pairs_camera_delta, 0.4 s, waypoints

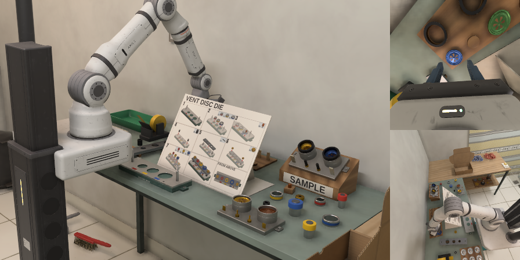R 19 15 2149, -3 95 30, 23 30 -93, 59. Base. Camera 740, 2 -95 -30

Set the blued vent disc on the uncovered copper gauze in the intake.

position x=+0 y=+40 z=+16 rotation rx=+0.3 ry=+0.5 rz=-0.1 | base forward=+0 left=+0 turn_left=+0.0
